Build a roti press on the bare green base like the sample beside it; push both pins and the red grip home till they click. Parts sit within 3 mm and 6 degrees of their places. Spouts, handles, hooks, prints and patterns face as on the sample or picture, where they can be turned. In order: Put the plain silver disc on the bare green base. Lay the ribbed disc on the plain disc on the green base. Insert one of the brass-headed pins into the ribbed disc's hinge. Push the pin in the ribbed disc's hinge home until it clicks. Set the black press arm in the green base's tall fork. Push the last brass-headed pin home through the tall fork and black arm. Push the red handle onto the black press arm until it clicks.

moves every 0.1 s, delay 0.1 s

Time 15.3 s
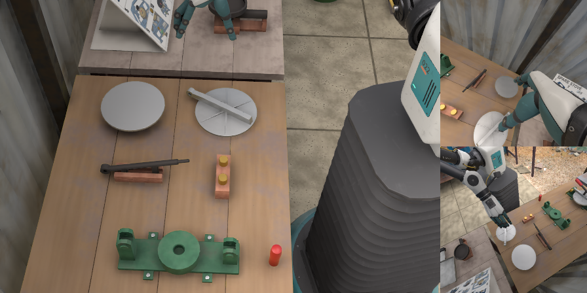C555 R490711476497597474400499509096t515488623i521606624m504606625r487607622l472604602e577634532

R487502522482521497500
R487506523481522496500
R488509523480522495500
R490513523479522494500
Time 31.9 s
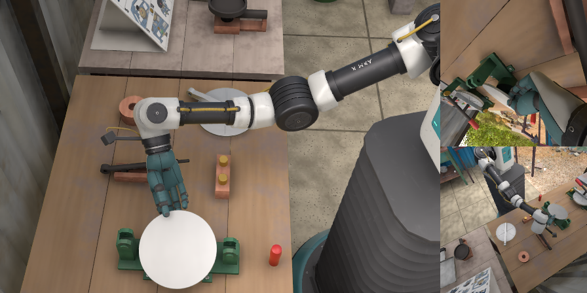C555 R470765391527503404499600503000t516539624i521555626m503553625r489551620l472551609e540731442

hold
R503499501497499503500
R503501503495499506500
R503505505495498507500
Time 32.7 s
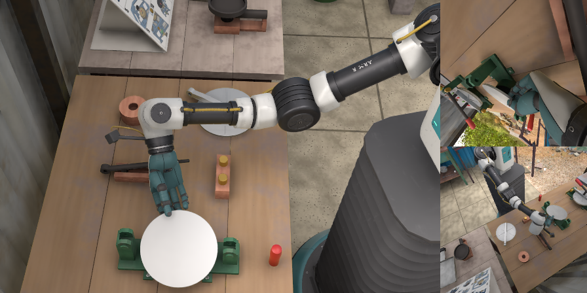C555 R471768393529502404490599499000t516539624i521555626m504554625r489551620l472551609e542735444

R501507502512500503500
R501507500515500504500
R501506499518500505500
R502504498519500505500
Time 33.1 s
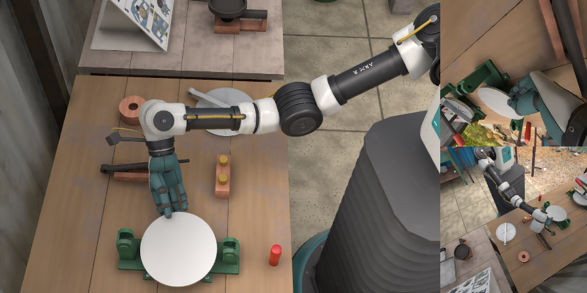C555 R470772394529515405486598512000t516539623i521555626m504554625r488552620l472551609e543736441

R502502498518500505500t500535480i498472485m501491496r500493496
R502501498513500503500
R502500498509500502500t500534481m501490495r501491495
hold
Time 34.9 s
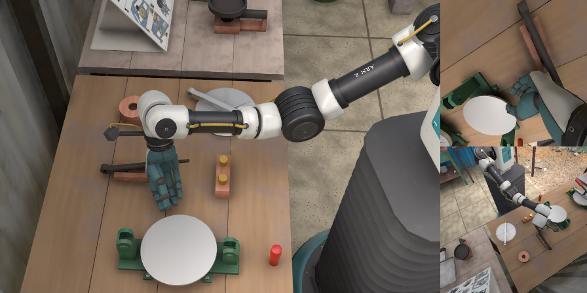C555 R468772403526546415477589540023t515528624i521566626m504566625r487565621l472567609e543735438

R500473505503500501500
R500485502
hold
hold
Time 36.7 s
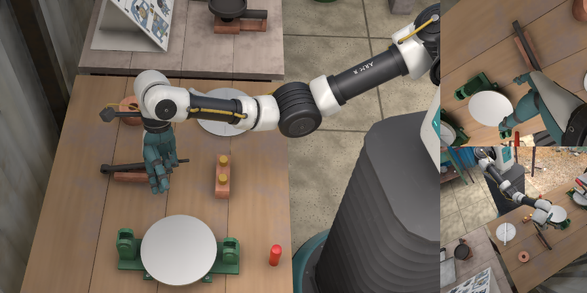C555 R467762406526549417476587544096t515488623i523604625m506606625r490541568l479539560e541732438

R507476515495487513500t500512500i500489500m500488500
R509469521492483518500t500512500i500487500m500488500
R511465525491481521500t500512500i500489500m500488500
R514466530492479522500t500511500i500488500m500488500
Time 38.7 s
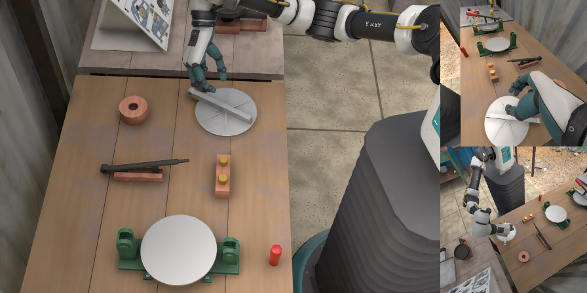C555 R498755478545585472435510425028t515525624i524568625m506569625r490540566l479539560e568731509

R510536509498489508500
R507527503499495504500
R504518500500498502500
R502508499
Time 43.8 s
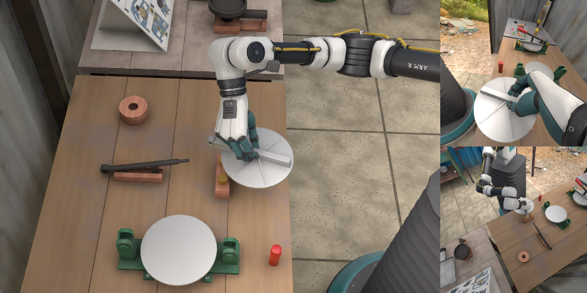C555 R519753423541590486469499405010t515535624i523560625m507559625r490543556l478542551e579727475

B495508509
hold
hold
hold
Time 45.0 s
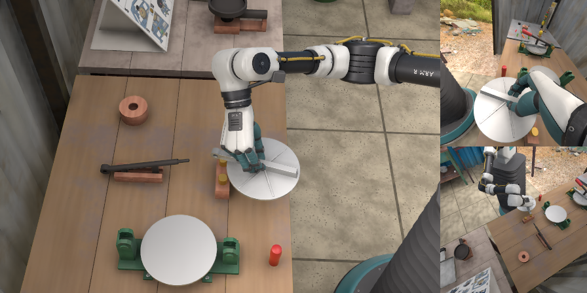C555 R521754419542590487472499404010t515535624i523560625m507559625r490543556l478542551e581727469

R499497497500505500500
R496497495500511500500
R492497492500520500500
R489497488500527500500
R487497485500532500500
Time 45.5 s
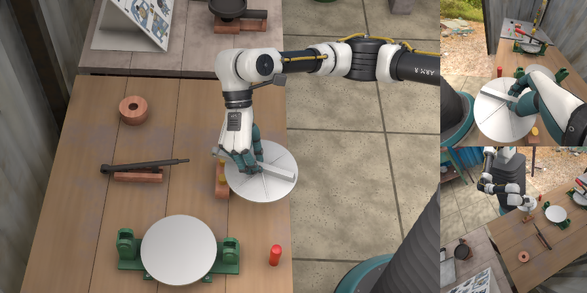C555 R519753417540590481459499409010t515535624i523560625m507559625r490543556l478542551e583725472

R485496484500534501500
R485496484500535501500
R485496483500535501500
R486497482499535500500t501517494
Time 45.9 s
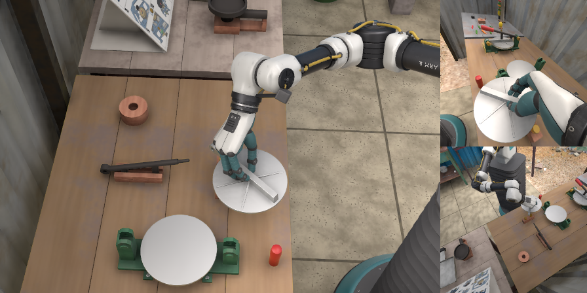C555 R514753412530590468429500430010t515535624i523560625m507559625r490543556l478542551e588722479

R486497482499535501500
R485497482499535501500
R485496482500536500500
R485496482500536500500
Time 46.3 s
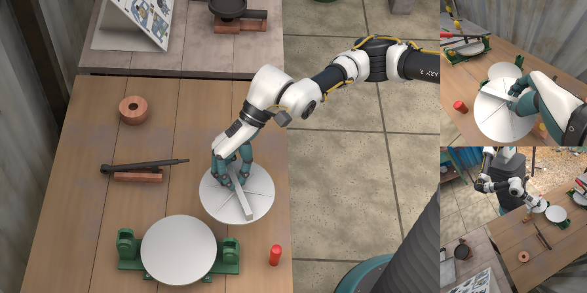C555 R508753405513590458405499468010t515535624i523560625m507559625r490543556l478542551e591733474

R485497482500536500500
R486497481500535500500
R486497481500535500500
R487497481500535499500
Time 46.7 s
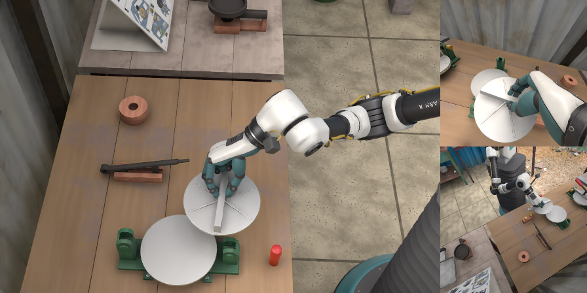C555 R501752399493589456401499514010t515535624i523560625m507559625r490543556l478542551e590754444

R487498481501535499500
R487497480501535499500
R486497479501535499500
R486497479500535500500
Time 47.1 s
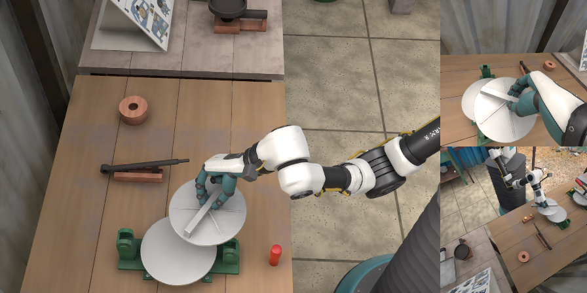C555 R493752391472589464421500561010t515535624i523560625m507559625r490543556l478542551e589758411

R485497479500535500500
R486496479500535500500
R485495479500535500500m499489495
R486497480500533500500
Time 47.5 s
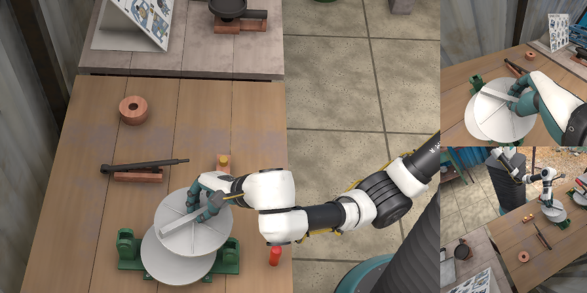C555 R487752384460590480456500590010t515535624i523560625m507559625r490543556l478542551e584749391

R487498482500530500500
R490503486500524500500
R493512490500518500500
R497517495500511500500
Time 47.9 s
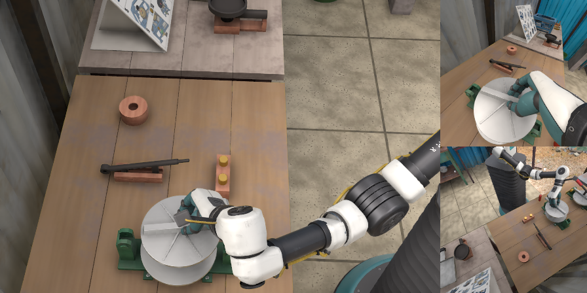C555 R481752378456590498495500600010t515535624i523560625m506559625r490543556l478542551e575733380

R499514498
R501507499
hold
hold
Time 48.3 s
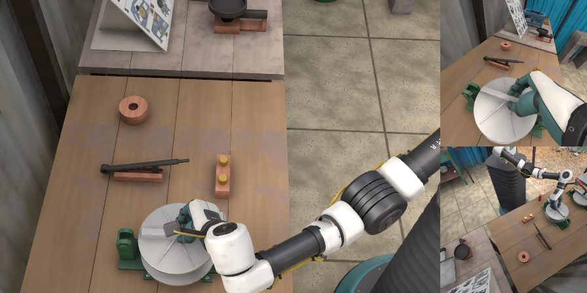C555 R479759377456590502505500600010t515535624i523560625m506559625r490543556l478542551e573729379

hold
R501499498501501500500
R501500496503501501500
R501503496
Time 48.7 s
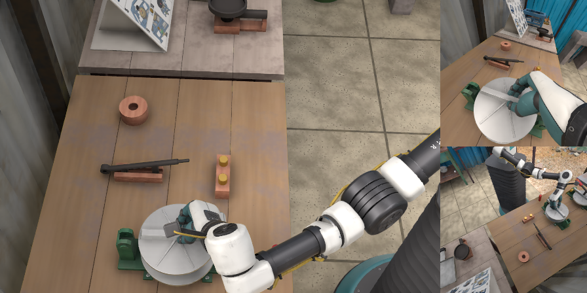C555 R479759377456590502505500600010t515535624i523560625m506559625r490543556l478542551e573728379

R502506497502500500500
R502507499
R502506499
R501504499
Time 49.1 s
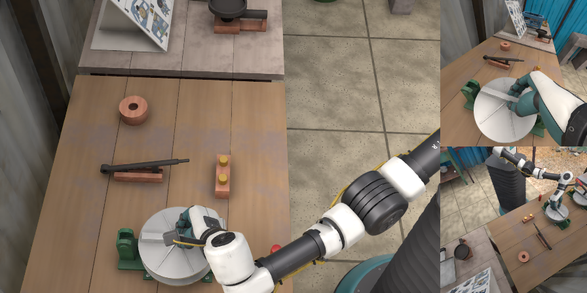C555 R479762376456590505506497600010t515535624i523560625m506559625r490543556l478542551e573727378

R502503499
R502500500
R502499500
hold
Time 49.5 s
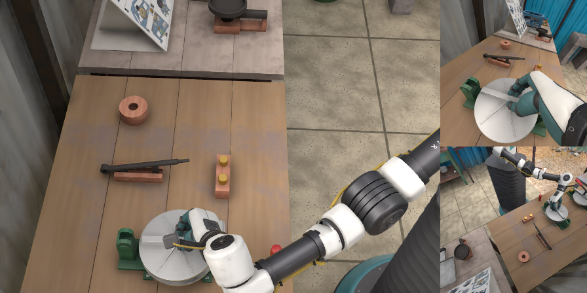C555 R479764375456590505506497600010t515535624i523560625m506559625r490543556l478542551e573727378

hold
hold
R502492500
R502488500
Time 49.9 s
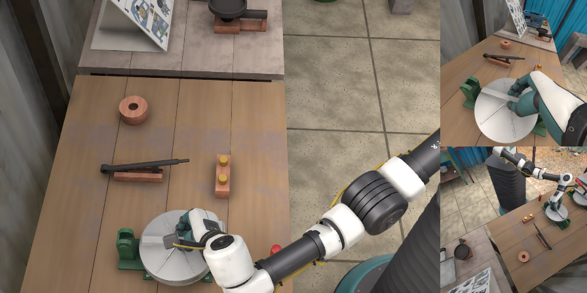C555 R479764375456590505506497600010t515535624i523560625m506559625r490543556l478542551e573727378

R502487500501499501500
R502489500
R502493500t502516495i499492497
hold
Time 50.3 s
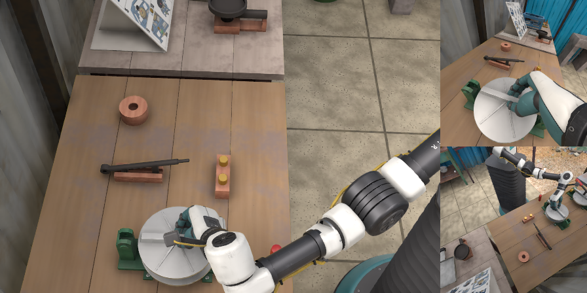C555 R479761376456589505505496600010t515535624i523560625m506559625r490543556l478542551e573728378

hold
hold
R501499500
R502501500500501501500
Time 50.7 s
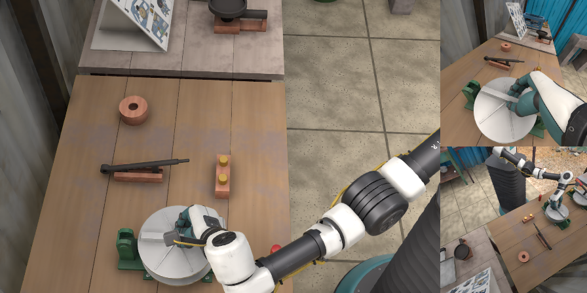C555 R479761376455589505505496600010t515534625i524559625m506559625r490543556l478542551e573727378

R502504499
R502505499
R502504499
R502502500
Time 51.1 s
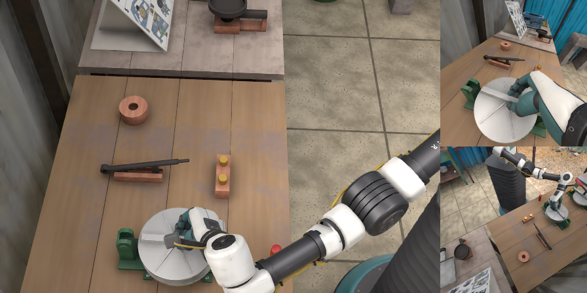C555 R479763375455589506505496600010t515534625i524559625m506558625r490543556l478542551e573727378

hold
hold
hold
R502493500
R502489500
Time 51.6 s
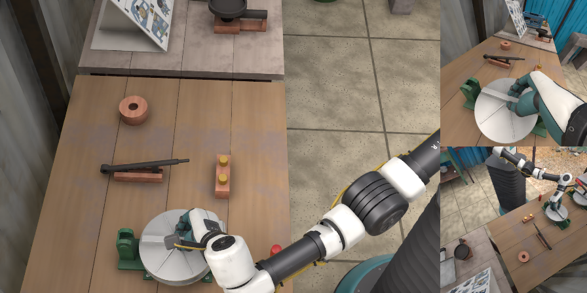C555 R479764376455589506506496600010t515534625i524559625m506558625r490543556l478542551e573728378

R502487500499499500500
R502489500
R502493500
hold
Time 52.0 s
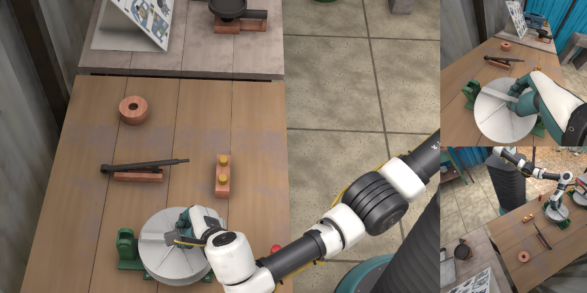C555 R479761376455589505505497600010t515534625i524559625m506558625r490543556l478542551e573728378

hold
R502497500500500501500
R502498500
R502498500500499501500
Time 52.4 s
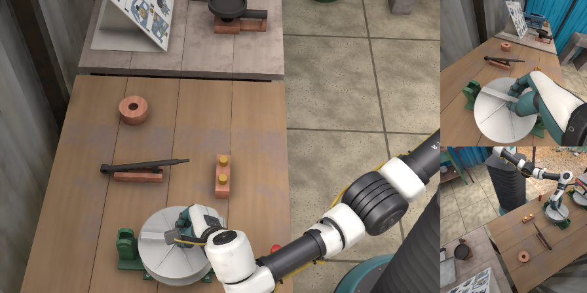C555 R479761376455589505505497600010t515534625i524559625m506558625r490543556l478542551e573728378

R501498500500499501500
R501498500500499501500
R502498500500499501500
hold
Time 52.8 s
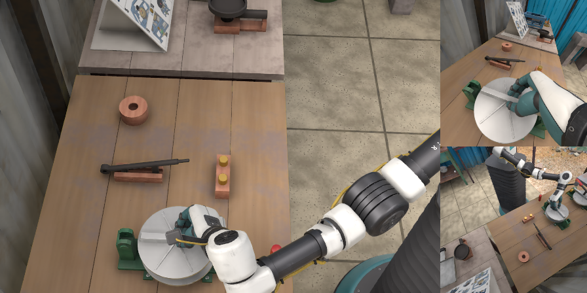C555 R479761376454589504504497600010t515534625i524559625m506558625r490543556l478542551e574729378

Rt501518494
hold
hold
R502499500
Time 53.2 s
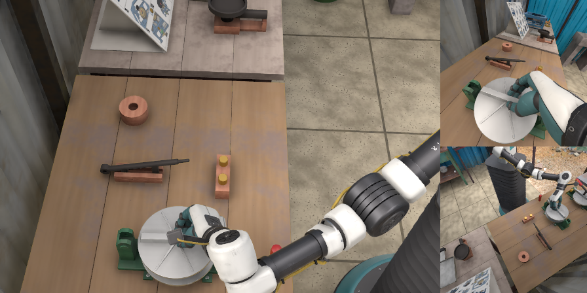C555 R479761376454588504503497600010t515534625i524559625m506558625r490543556l478542551e574730378

R502501500
R502503500499500501500
R502504500
R502503500
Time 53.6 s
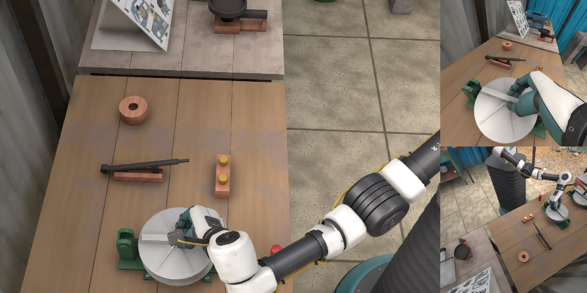C555 R479763376453588503503498600010t515534625i524559625m506558625r490543556l478542551e575731379

R501502499
hold
hold
R502497500
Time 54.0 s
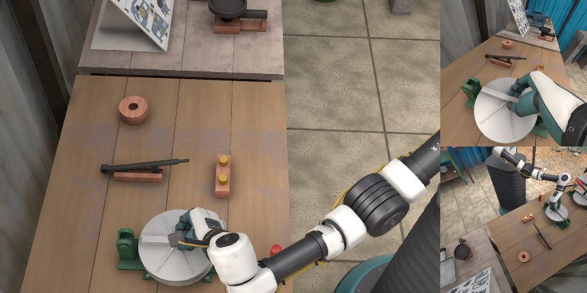C555 R479765376453588503503498600010t515534625i524559625m506558625r490543556l478542551e575731379

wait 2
R502499500
R502502500
R503505500
R503506500501501499500
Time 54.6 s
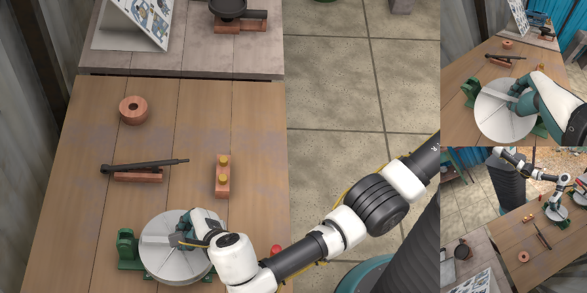C555 R479765376453588503503498600010t515534625i524559625m506558625r490543556l478542551e575731379

R503506500
R502505500t501513496i499495498m499492496
Rt500505499i500498500m500497499
R502500500t500499500i500501500m500501500
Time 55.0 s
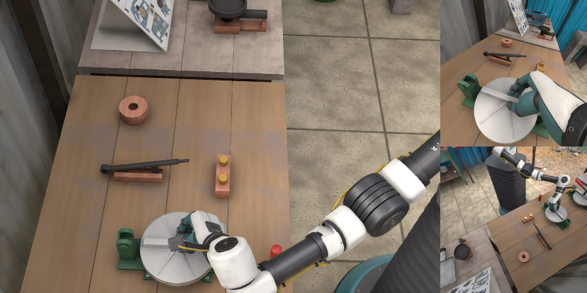C555 R480769376454589504504498600010t515534625i524559625m506558625r490543556l478542551e575731379

Rt500497500i500503500m500503500
Rt500495500i500505500m500505500
Rt500492499i500508500m500508500r500498504l500499501
Rt500495499i500505500m500506500r500499504l501498505
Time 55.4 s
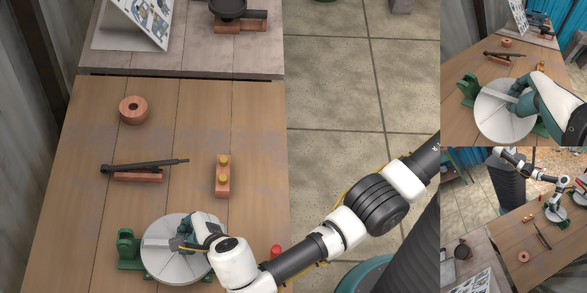C555 R480769376454589504504498600016t514531625i524562625m506562625r490543556l478542551e575731379

Rr500498507l500499504
Rl500499503
R501495499t501501500r500500503l500500502
R502489499r500500502
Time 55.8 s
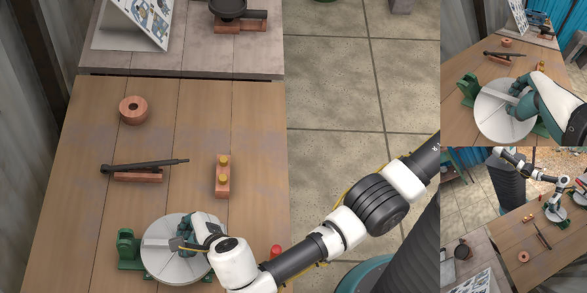C555 R480769376454589504504498600026t514526624i524567625m506567625r490541562l478540555e575731379

R502480499499500501500r500500502l501500502
R504470499r500500502
R504468500r500500502l501500502
R503472500
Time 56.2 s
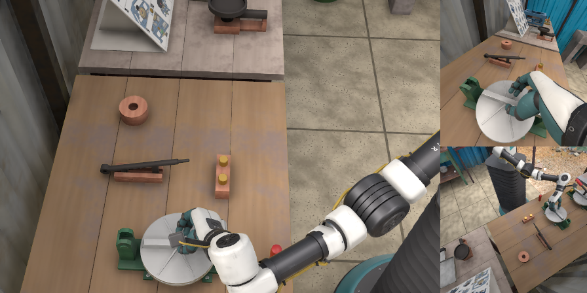C555 R480763376453588503504499600026t515527624i524567625m506567625r490541565l478539558e575731379

R502482500
Rl500500501
hold
hold
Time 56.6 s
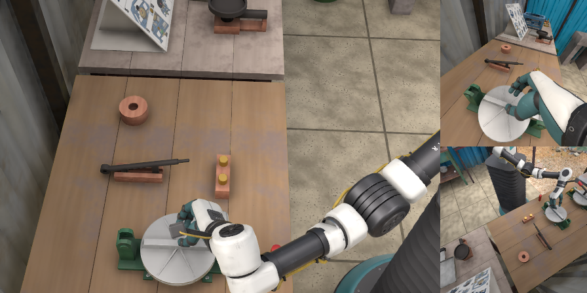C555 R480756376453588503504499600026t515527624i524567625m506567625r490541566l479540559e575730378

R502498499
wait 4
Rt500499501i500502501m500499500
Rt500491502i499512502m500491494
Rt500477502i497525502m499481478
Rt500468499i495531499m499480463
